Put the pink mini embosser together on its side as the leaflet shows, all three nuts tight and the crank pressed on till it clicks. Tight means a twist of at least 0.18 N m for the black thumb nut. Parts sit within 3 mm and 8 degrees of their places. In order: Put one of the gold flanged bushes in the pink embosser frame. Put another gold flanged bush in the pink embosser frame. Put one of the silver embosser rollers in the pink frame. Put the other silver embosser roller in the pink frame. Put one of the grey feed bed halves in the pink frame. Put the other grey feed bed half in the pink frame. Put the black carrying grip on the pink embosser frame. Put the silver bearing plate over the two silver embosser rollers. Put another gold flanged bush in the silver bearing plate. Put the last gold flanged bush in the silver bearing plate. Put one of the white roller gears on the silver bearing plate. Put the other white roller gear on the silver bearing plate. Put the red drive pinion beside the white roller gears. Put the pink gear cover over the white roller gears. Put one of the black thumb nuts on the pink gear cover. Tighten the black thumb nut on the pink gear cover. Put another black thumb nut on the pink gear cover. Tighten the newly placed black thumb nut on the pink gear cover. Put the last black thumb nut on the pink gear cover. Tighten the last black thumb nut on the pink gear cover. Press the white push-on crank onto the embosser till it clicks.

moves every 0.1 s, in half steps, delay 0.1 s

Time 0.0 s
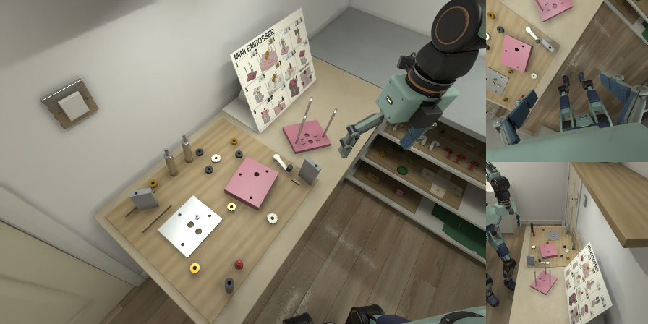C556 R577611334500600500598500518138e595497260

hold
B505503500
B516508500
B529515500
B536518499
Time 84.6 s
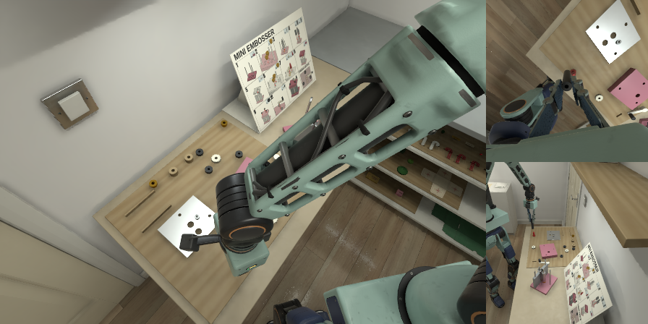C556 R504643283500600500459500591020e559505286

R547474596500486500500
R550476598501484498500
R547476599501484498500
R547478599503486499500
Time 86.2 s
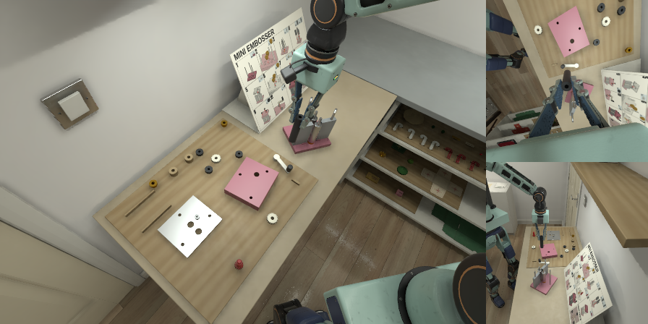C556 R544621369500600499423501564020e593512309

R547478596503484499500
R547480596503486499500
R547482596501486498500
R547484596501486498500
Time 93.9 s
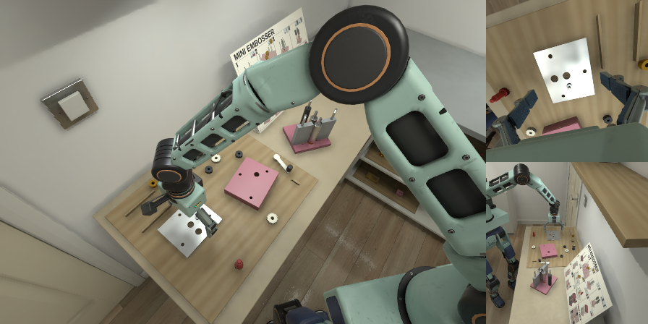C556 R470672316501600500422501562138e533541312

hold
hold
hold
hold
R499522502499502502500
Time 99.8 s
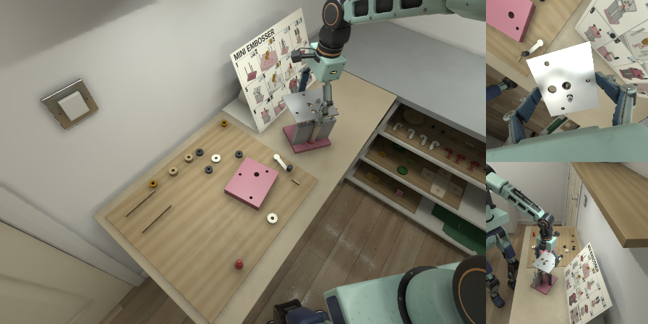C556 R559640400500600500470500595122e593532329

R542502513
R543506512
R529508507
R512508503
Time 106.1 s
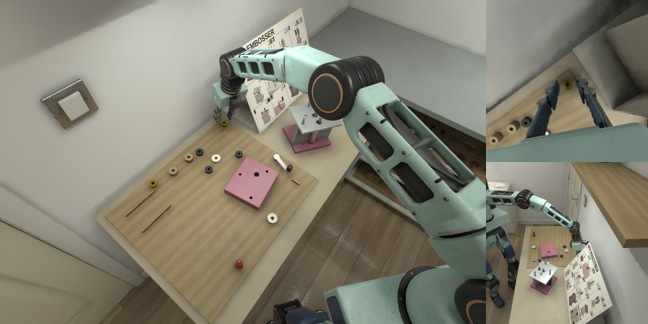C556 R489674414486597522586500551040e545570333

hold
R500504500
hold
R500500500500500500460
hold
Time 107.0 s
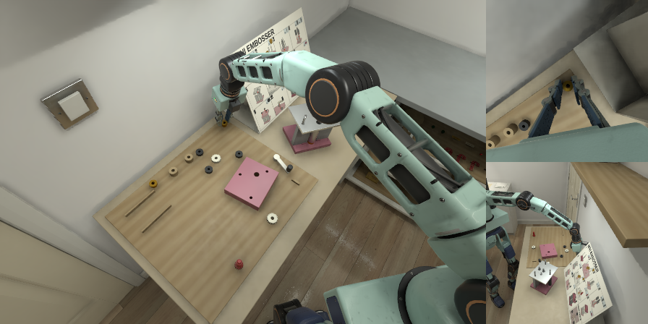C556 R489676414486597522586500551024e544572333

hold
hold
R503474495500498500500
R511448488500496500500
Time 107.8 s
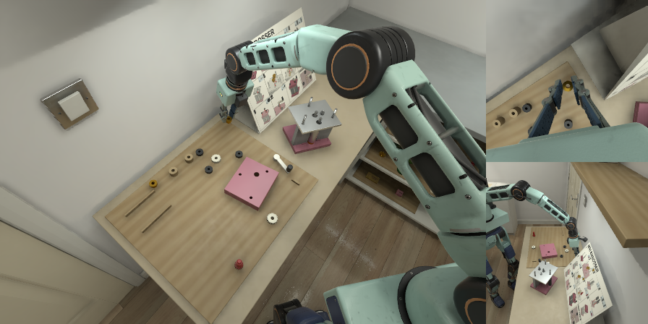C556 R495663408485596522583500556024e550553330

R574452443497478498500e573418481
R578450451497478498500
R583448459496478499500
R585446466496476499500
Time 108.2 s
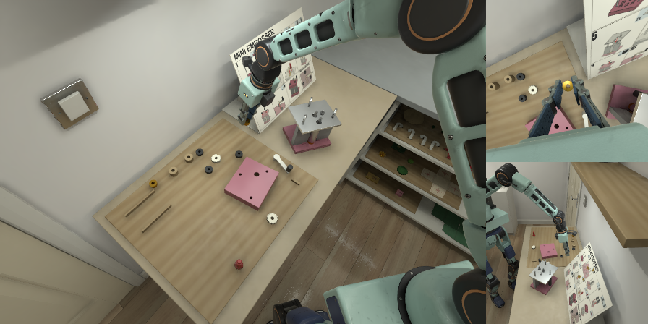C556 R511652396483597520573499568024e565533325

R588448477498476499500
R588448487498478499500
R592448496497478501500
R592450506497476501500
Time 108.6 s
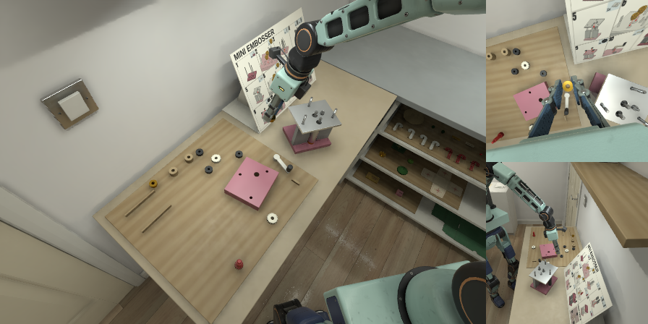C556 R531640390481597516560499580024e582521319

R594456517499476502500
R596468526499478502500
R598484534499478502500
R589502540500480500500
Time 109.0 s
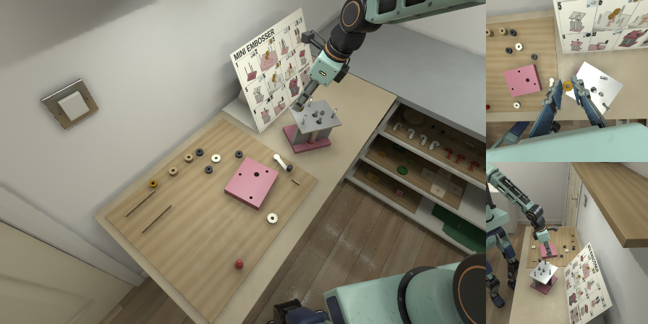C556 R551631393477597511545500589024e598519317

R572524536502484501500
R548540525502490501500
R524538514501494498500
R510526507501498498500
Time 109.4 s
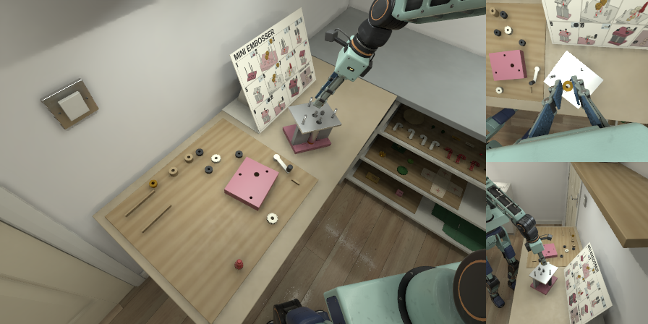C556 R567635401475596508534501594024e608526321

R502514501
R502506501
R500502500
hold
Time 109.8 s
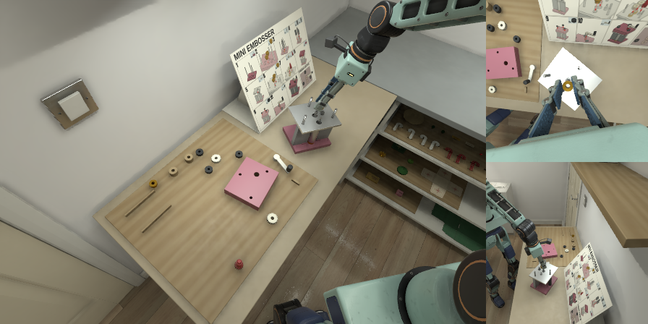C556 R568639402475597509533500594024e609528323

hold
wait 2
R498506499
R496512499
R494514501
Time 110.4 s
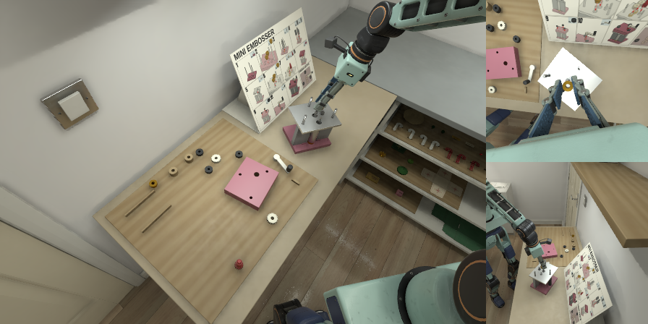C556 R568640401475597509533500594024e609528323

R496512502
R496508502
R499506502
hold
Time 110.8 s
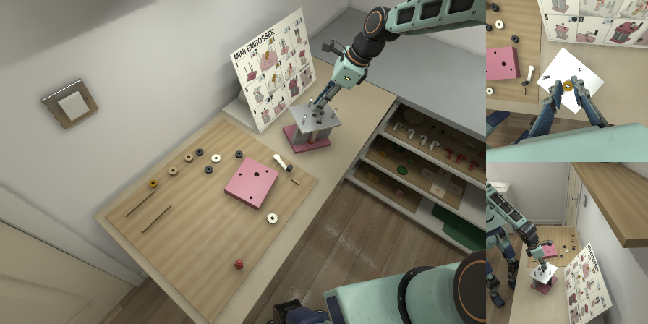C556 R567642402475597509533500594024e608530325

hold
hold
R500514500
R500526500
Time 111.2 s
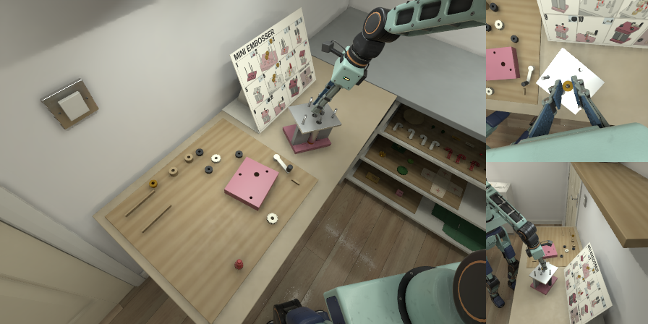C556 R567643402475597509533500594024e608530325

R499522502
R500510500
R502504501
R503504502
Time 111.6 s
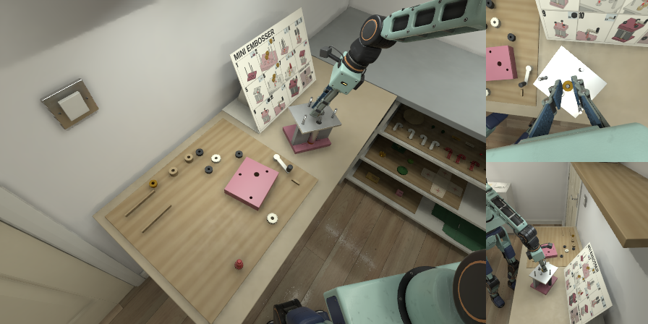C556 R567647402475597509533500594024e608532326

R501504503
R498502503
R496500499
R496500495
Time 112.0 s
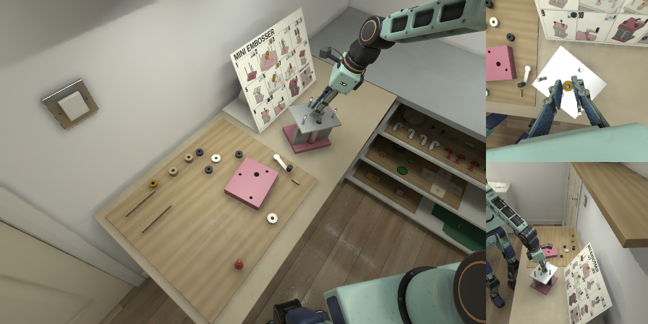C556 R567647403475597508533500594024e608533327

R499500494
R505500496
R507500500
R505502503
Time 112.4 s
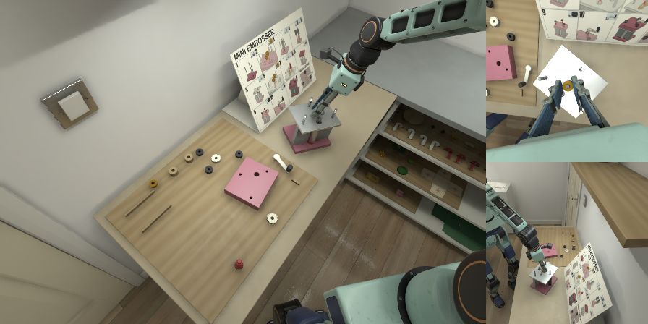C556 R567647402476597509533500594024e608532326

R498502503
hold
R496504499
hold
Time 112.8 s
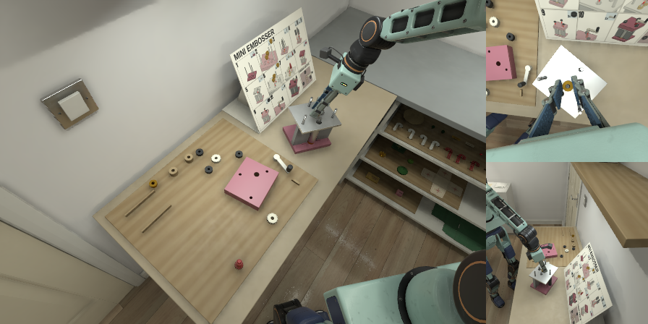C556 R567647402476597509533500594024e608532327

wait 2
R497502501
R497500501
R501500503
R503502502
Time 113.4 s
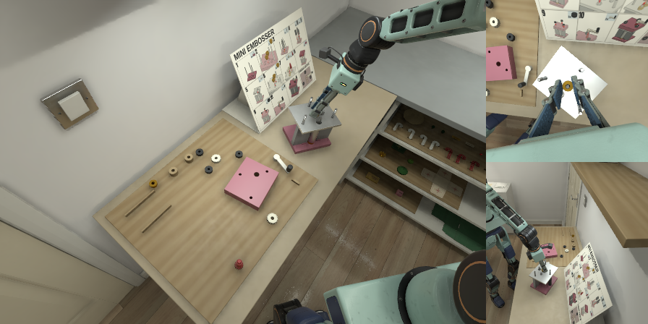C556 R567647402476597509533500594024e608532327

R501502503
R497502505
R494502501
R495502497
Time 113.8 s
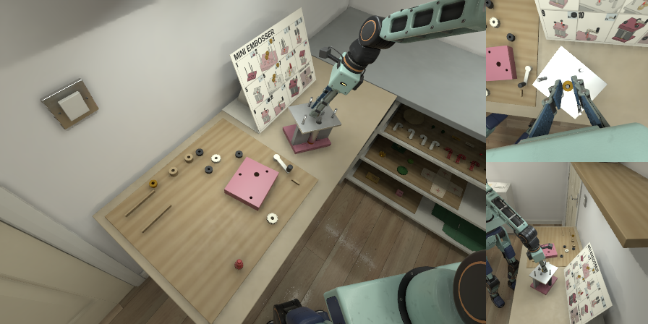C556 R567648403475597508533500594024e608533327

R499500494
R503500495
R506500499
R505502503
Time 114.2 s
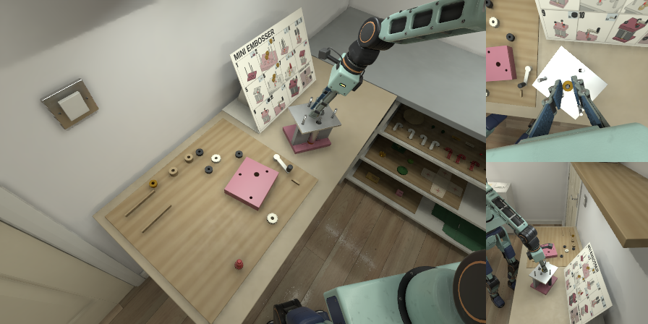C556 R567648402476597509533500594024e608532327

R501502503
R497502501
hold
hold
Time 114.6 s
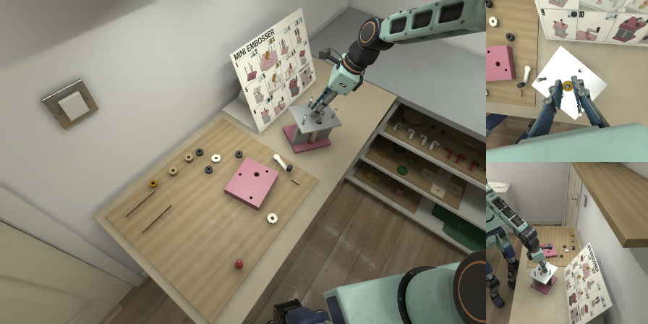C556 R567648402475597508533500594024e608533327

R500504500
R499508502
R499508502
hold
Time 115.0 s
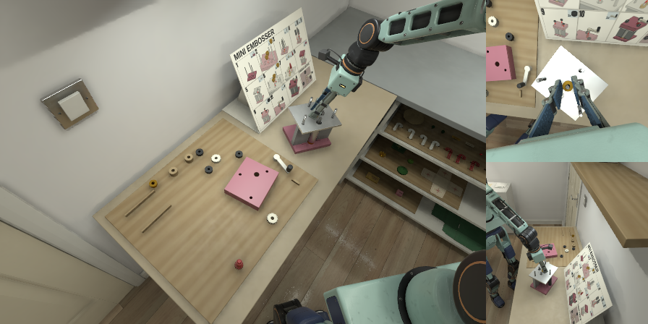C556 R567649402476597509533500594024e608533327

hold
R500502500500500500510
R500502500500500500507
hold
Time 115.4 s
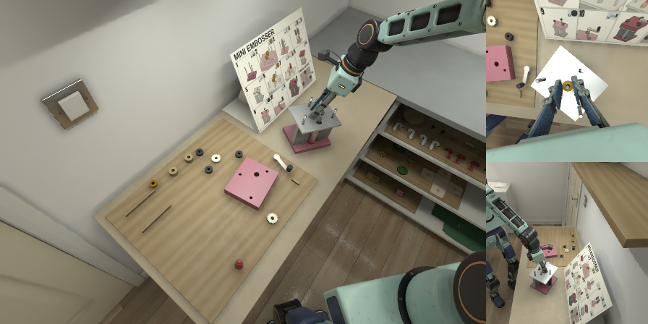C556 R567649402476597509533500594026e608534328

hold
R500502500
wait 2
R500472500
R498444499500500500509
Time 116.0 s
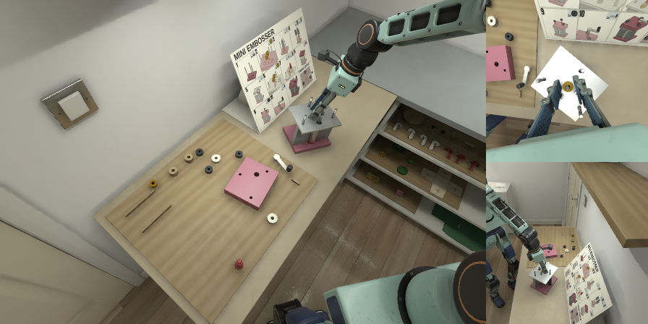C556 R567649402476597509533500594031e608533327

R491426496500502500500
R475432491498504499500
R447458482497510498500
R423486471497514498500
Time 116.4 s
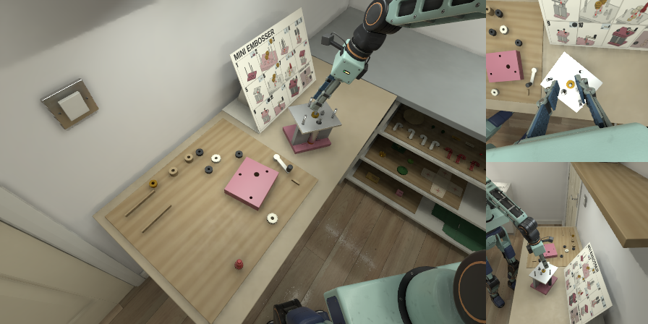C556 R564636401476597509534500594040e606526322

R408508465497518498500
R404520460497520498500
R401528458497520498500
R401528461497520498500
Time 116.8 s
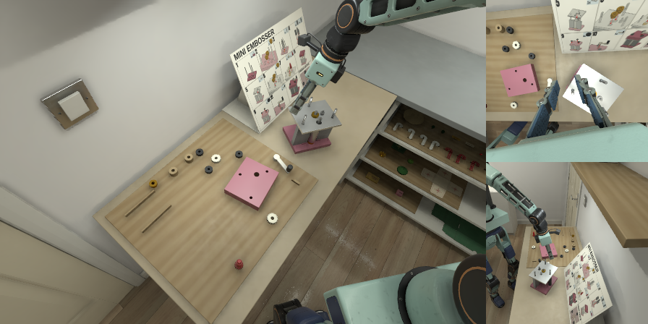C556 R546636394479597509546501589040e594522320

R400528459497520498500
R401530461497520498500
R401530461497520498500
R401530461497520498500
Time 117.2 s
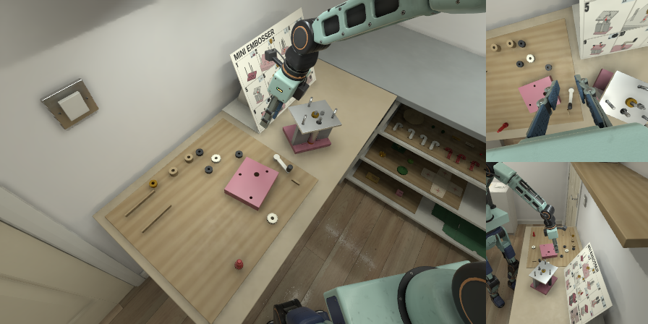C556 R524642385482598510560503580040e577523320

R402530459499518497500
R401530461499520497500
R401530461499520497500
R401530461498520499500
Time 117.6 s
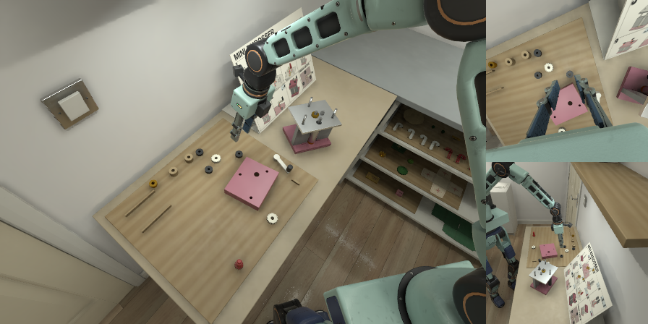C556 R502649376486598511571503570040e559526318

R401530461498520499500
R404530460499520497500
R402530459499520497500
R400530459501520498500e429550477
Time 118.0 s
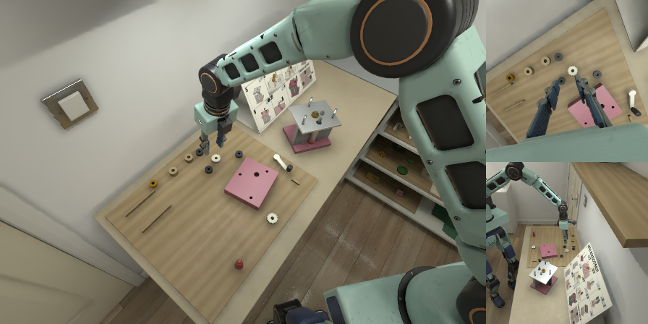C556 R481656367489599511581502558040e542534313

R403530462501520498500
R401530461500520500500
R401530461500520500500
R403532462501520498500
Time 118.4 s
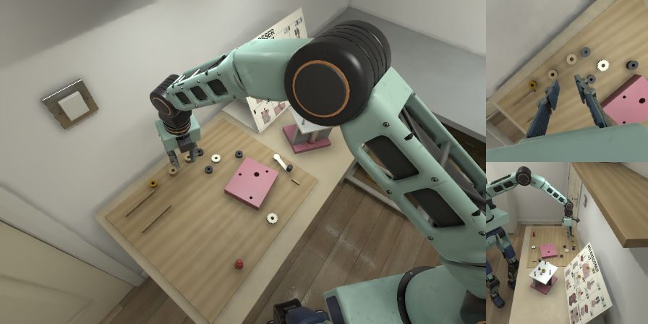C556 R459662357493599512589501545040e526547308

R412530466501518498500
R425526472502514501500
R447518479502510501500
R467512488502506501500
